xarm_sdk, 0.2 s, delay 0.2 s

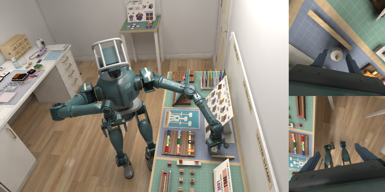R 407 -88 298, 0 0 -100, 0 -100 0, 110. L 553 488 31, -1 0 -100, 8 -100 0, 60. Base. Camera 1305 -15 1283, -75 11 -65, 26 96 -13
right.set_servo_cartesian([407.2, -88.3, 297.7, -180.0, 0.0, -0.1])
right.set_gripper_position(850)
left.set_servo_cartesian([552.7, 487.9, 30.8, -179.9, 0.3, 4.5])
left.set_gripper_position(460)
base.move(0.0, 0.0, 0.0)

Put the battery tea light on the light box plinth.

right.set_servo_cartesian([407.3, -88.2, 297.7, -180.0, 0.0, -0.1])
left.set_servo_cartesian([553.1, 487.9, 30.8, -179.9, 0.4, 4.5])
left.set_gripper_position(403)
base.move(-0.2, 0.0, 0.0)
